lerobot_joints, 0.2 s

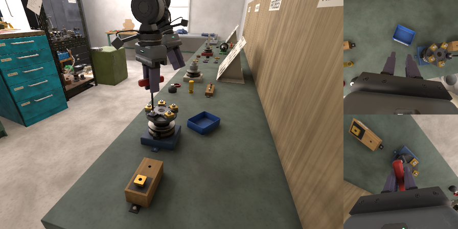R joints 77 -1 -110 95 -72 -15 134, 325 58 225, 0 0 -100, -79 61 0, 21. L joints 47 80 -96 129 -15 -39 -93, 350 295 234, 47 -15 -87, -31 -95 0, 30. Torso joints 648. Base. Camera 526 -423 424, -24 84 -50, 96 28 1
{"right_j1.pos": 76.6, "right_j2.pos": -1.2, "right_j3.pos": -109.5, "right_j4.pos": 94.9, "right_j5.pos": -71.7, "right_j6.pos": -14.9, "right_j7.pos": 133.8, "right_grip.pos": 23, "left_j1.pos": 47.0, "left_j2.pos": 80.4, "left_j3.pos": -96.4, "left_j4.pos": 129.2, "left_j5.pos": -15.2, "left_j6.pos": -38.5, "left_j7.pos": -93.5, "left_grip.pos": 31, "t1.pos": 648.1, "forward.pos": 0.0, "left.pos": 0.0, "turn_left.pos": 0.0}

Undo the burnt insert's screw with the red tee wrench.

{"right_j1.pos": 75.9, "right_j2.pos": -1.1, "right_j3.pos": -109.7, "right_j4.pos": 94.2, "right_j5.pos": -71.5, "right_j6.pos": -15.3, "right_j7.pos": 134.8, "right_grip.pos": 0, "left_j1.pos": 47.0, "left_j2.pos": 80.4, "left_j3.pos": -96.4, "left_j4.pos": 129.2, "left_j5.pos": -15.2, "left_j6.pos": -38.5, "left_j7.pos": -93.5, "left_grip.pos": 31, "t1.pos": 648.1, "forward.pos": 0.0, "left.pos": 0.1, "turn_left.pos": 0.0}
